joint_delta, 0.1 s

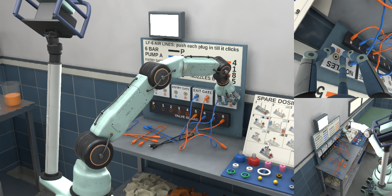R joints 14 35 55 22 53 -128, 716 -106 1081, 52 14 -84, -27 96 0, 16, tips 0 -32 147, 6 3 146, -8 4 147. Torso joints 230. Base. Camera -728 -995 1677, 67 67 -32, 70 -71 -3

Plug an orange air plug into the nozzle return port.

R498458568442491591498t500500499i499500500m501500500 B500500500
